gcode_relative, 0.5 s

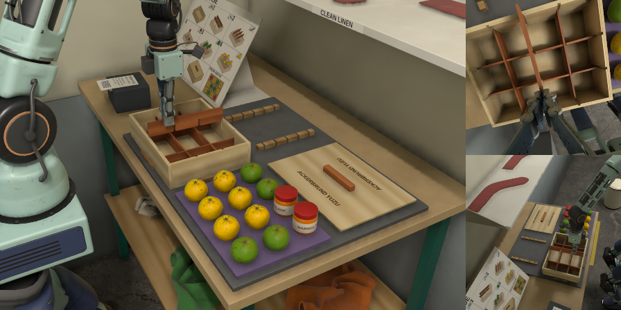R 386 257 121, -1 1 -100, -1 -100 -1, 3. Base. Camera 3 -767 700, 41 74 -54, 87 -49 0

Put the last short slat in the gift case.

G91 G1 X-3.9 Y2.3 Z-4.2 A-0.3 B-0.2 C-0.7 S0.0
